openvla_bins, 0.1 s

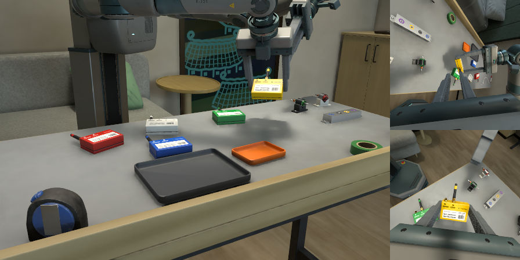R 197 -120 921, 21 64 73, 95 5 -32, 79. L 266 -224 996, -43 82 -37, -36 -53 -77, 28. Camera 1095, 0 -94 -34

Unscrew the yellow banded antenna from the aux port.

133 125 133 134 136 131 130 128 128 128 128 128 128 55
